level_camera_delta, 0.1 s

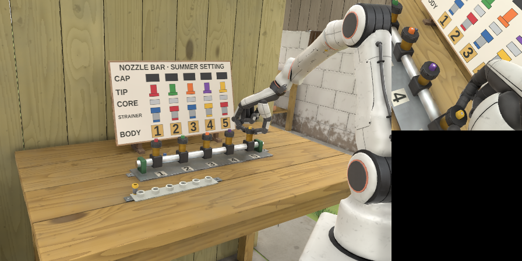R 231 381 1271, -2 100 0, -90 -2 44, 15, tips 23 39 155, 25 89 157, 9 61 97, -14 57 87, -30 57 78. Base. Camera 467, 1 29 96, 100 -5 0

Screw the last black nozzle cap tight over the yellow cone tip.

R500499498502533500485t502508498i501492497m500500496r499501496l500500497 B500500500
